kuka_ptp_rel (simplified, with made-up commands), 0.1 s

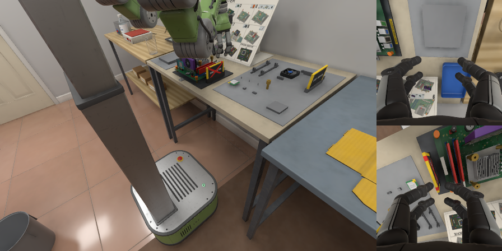R joints -32 -3 28 93 104 165 65, 404 3 917, 0 -1 -100, 32 95 -1, 21, tips 19 -18 146, 18 19 146, -18 18 146, -18 -18 146. L joints 27 1 37 80 106 164 -14, 456 392 943, 0 0 -100, 3 100 0, 72, tips 18 44 147, 18 -44 147, -18 -44 147, -18 44 147. Torso joints 775. Base. Camera -133 -555 1193, 37 65 -66, 80 -58 -13

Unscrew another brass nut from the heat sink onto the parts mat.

R: PTP_REL {A1 -2.63, A2 2.34, A3 -2.22, A4 -0.20, A5 -0.14, A6 0.09, A7 6.68}
R: GRIP(20.9)
